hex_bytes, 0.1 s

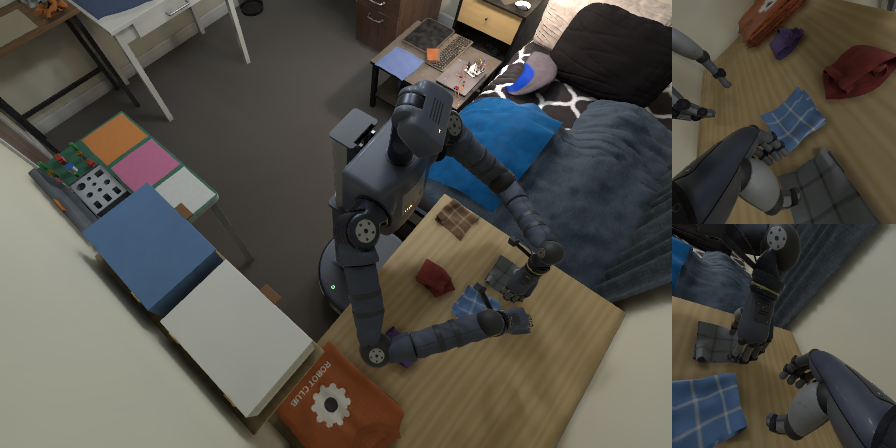R 506 1163 221, 14 99 3, 97 -14 20, 50, tips 15 14 125, 21 79 126, 4 80 125, -13 80 121, -27 82 110. L 576 1243 361, 15 97 19, 60 -24 76, 46, tips 15 -16 125, 21 -77 125, 4 -78 125, -13 -78 122, -27 -80 109. Base. Camera 1310, -3 90 44, 100 3 0

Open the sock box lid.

80080080080080080078B8008008008008008008008008008008008008008008007F484A7B786581579B7BC800800800800800800800800800800800800800800800800800800
